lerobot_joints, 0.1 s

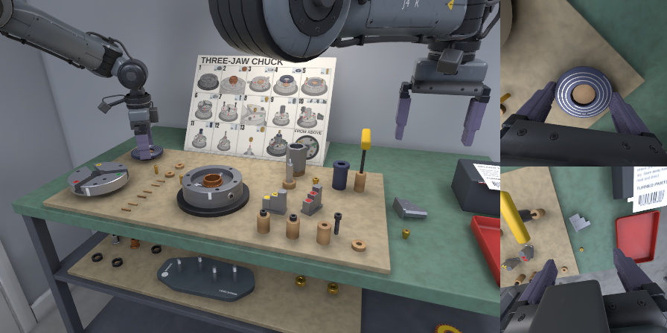R joints -12 -10 35 110 -17 -95 -20, 300 -400 186, 0 0 -100, 0 -100 0, 94. L joints 10 22 -20 64 -48 -56 1, 407 290 36, 0 -1 -100, 85 52 0, 87. Torso joints 786. Base. Camera -302 -285 382, 85 31 -43, 33 -94 -2
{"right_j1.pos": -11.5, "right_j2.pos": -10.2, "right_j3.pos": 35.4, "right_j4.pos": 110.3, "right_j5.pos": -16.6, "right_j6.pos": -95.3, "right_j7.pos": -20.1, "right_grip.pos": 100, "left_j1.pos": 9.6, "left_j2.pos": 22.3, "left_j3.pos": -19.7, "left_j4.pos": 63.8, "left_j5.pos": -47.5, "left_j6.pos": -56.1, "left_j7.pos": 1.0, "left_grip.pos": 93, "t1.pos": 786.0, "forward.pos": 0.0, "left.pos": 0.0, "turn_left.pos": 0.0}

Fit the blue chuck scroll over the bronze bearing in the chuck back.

{"right_j1.pos": -11.5, "right_j2.pos": -10.2, "right_j3.pos": 35.3, "right_j4.pos": 110.3, "right_j5.pos": -16.6, "right_j6.pos": -95.3, "right_j7.pos": -20.1, "right_grip.pos": 100, "left_j1.pos": 8.1, "left_j2.pos": 22.4, "left_j3.pos": -16.8, "left_j4.pos": 68.6, "left_j5.pos": -52.5, "left_j6.pos": -59.2, "left_j7.pos": 4.4, "left_grip.pos": 82, "t1.pos": 786.0, "forward.pos": 0.0, "left.pos": 0.1, "turn_left.pos": 0.0}
